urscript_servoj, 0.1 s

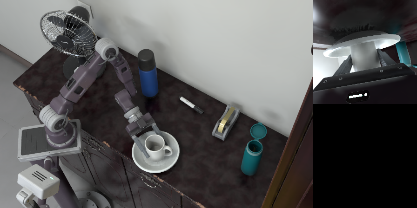R joints -34 56 -19 122 89 -50 -3, 483 -111 51, 41 -81 -42, 89 45 0, 78. Camera 454 -939 1556, 3 57 -82, 99 -15 -6
servoj([-0.5964, 0.9696, -0.3243, 2.1372, 1.5470, -0.8712, -0.0522])
rq_move(74)

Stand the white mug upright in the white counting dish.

servoj([-0.5920, 0.9622, -0.3233, 2.1372, 1.5486, -0.8649, -0.0642])
rq_move(0)
